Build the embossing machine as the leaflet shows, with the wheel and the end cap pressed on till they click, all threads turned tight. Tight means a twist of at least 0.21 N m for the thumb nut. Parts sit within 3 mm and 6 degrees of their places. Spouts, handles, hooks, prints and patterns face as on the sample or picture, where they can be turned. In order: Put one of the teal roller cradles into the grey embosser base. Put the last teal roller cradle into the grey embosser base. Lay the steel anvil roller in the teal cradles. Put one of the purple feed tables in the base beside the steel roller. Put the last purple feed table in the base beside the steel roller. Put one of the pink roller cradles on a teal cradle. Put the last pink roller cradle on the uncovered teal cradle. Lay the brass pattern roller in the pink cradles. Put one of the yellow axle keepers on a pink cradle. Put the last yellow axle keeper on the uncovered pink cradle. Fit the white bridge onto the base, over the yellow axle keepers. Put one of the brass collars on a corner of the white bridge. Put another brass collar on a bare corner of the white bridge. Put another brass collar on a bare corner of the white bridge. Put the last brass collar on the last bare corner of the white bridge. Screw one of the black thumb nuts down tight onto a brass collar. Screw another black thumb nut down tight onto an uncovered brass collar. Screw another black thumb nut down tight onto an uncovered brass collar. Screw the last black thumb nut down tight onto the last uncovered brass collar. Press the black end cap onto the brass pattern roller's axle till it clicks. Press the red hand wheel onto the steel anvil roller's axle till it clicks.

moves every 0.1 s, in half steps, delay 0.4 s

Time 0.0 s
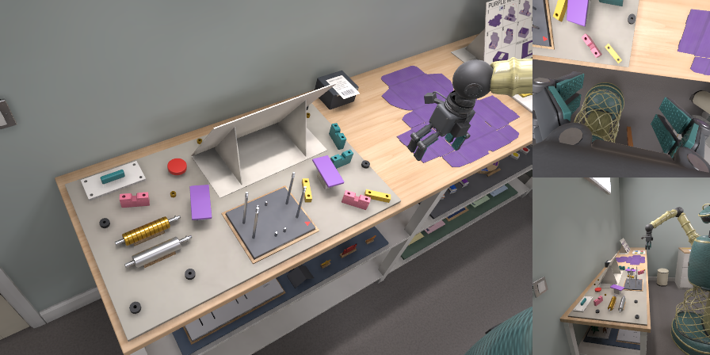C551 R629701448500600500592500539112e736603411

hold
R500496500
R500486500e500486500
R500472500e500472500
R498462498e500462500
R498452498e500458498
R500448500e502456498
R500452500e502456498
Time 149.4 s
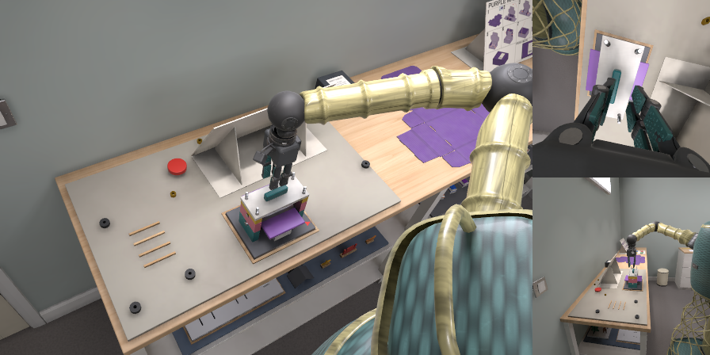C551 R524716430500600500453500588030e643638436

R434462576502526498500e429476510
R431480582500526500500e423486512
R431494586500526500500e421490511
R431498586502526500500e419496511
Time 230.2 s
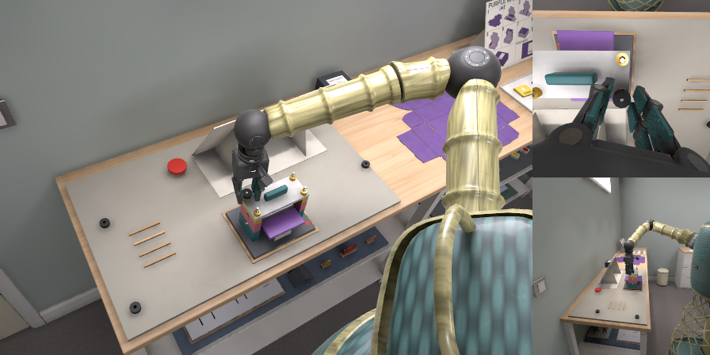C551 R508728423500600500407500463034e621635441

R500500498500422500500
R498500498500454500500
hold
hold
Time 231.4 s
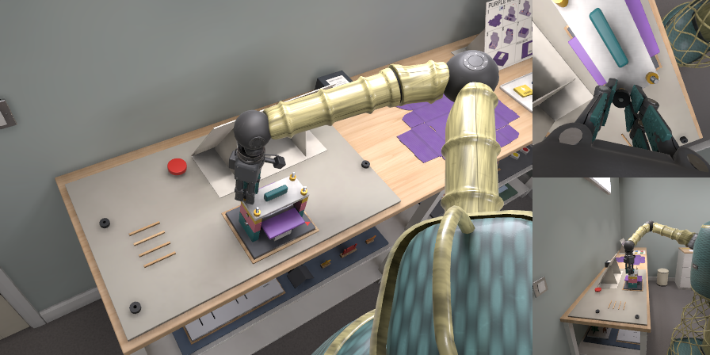C551 R508728422500600500468500405025e622638442

R500498498500604500500
R500498498500602500500e498492498
R500498498500602500500
R500498498500604500500e496490496
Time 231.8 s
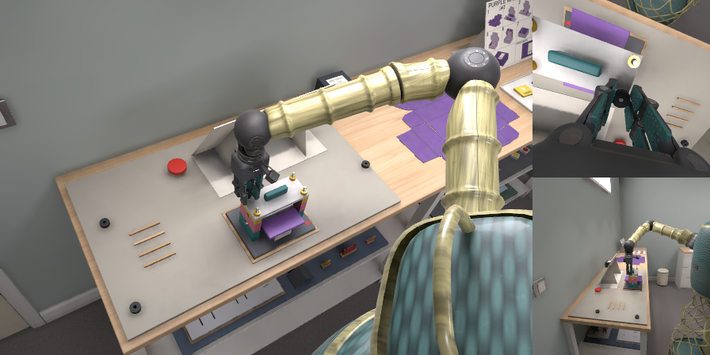C551 R508728422500600500412500452024e621635441

R500498498500604500500
R500498498500602500500e500492498
R500498498500602500500
R500498498500604500500e496488496
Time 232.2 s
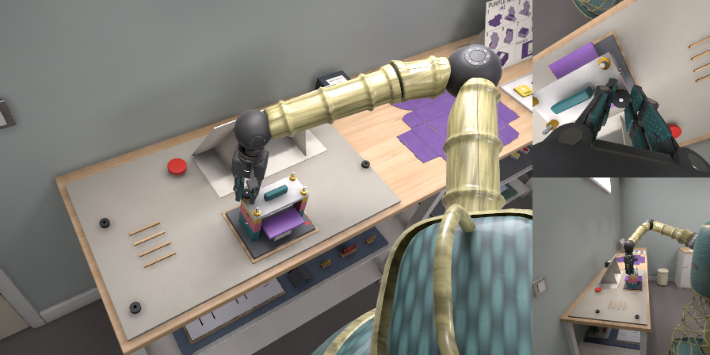C551 R508728422500600499404500528024e621634441

R500498498500604500500
R500498500500604500500e496488496
R500498500500604500500e496488496
R500498500500602500500e494488497
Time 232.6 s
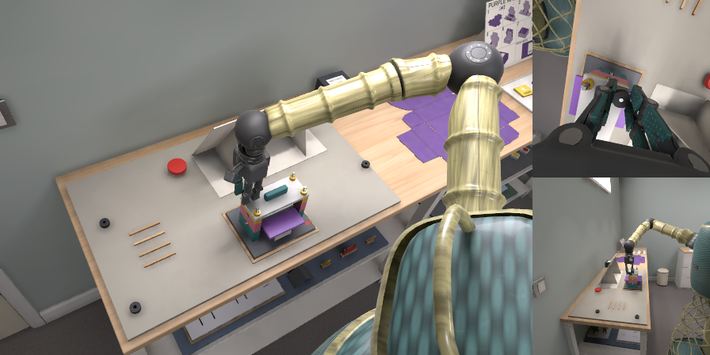C551 R508728422499600500452500588024e620631440

R500498500500602500500e494488497
R500498500500604500500
R500498500500604500500e494484495
R500498500500602500500
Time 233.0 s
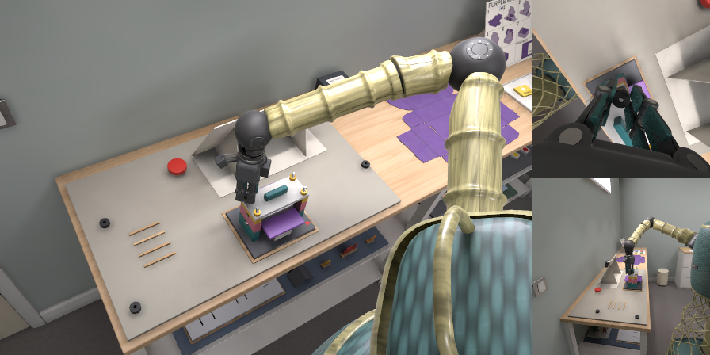C551 R508728422499600500528500596024e619628439

R500498500500602500500e494486495
R500498500500604500500
R500498500500604500500e494484495
R500498500500602500500
